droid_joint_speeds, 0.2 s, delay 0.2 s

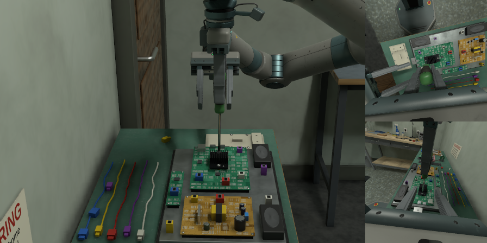R joints 54 37 -39 112 -76 71 -32, 554 -35 145, -3 88 -47, 100 4 0, 60. L joints 128 17 -114 102 124 -75 70, 538 36 192, 0 1 -100, 4 100 1, 33. Torso joints 613. Base. Camera 497 1234 629, 10 -92 -39, -99 -10 -2

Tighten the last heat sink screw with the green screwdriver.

[0.00, 0.00, 0.00, 0.00, 0.00, 0.00, 0.00, 0.53, 0.12, -0.07, -0.20, 0.03, 0.13, 0.18, 0.75, 0.82, -0.002, 0.000, 0.000, 0.00]
